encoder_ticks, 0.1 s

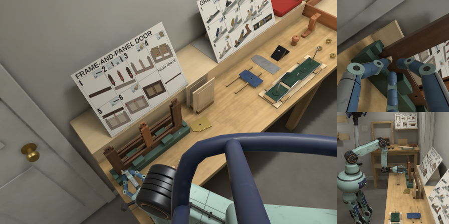R joints -49 65 116 29 -91 59, 468 381 915, 94 34 -6, 33 -80 50, 19, tips 0 -17 146, 14 8 146, -18 8 147. Torso joints 322. Base. Camera 26 263 1890, 56 -11 -82, -32 -94 -10
1488,2788,3365,2379,1013,2716,19,0,-17,146,14,8,146,-18,8,147,322,0,0,2048

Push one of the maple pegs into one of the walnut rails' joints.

1497,2784,3364,2375,1013,2717,19,0,-17,146,14,8,146,-16,9,147,322,0,0,2048
